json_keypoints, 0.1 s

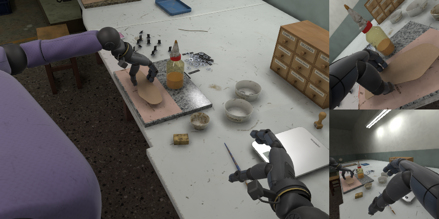R 574 -229 194, 5 81 -58, 92 19 35, 83, tips 17 -11 104, 26 92 107, 7 92 107. L 703 292 51, 0 0 -100, -98 18 0, 42, tips 16 -12 106, 26 -70 107, 7 -70 107. Camera 181 -433 666, 50 58 -64, 76 -65 0
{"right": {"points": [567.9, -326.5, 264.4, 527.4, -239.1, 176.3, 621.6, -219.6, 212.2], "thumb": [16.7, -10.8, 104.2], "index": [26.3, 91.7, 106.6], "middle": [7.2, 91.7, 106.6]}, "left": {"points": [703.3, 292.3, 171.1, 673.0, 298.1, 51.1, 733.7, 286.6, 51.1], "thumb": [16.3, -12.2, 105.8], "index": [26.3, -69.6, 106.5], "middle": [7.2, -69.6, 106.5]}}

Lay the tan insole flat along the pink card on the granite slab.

{"right": {"points": [567.8, -326.7, 264.3, 527.4, -239.3, 176.2, 621.5, -219.8, 212.2]}, "left": {"points": [703.8, 292.2, 169.3, 680.8, 296.7, 49.3, 727.0, 288.0, 49.3], "thumb": [17.5, -29.1, 102.8], "index": [26.3, -57.5, 104.5], "middle": [7.2, -63.5, 105.5]}}
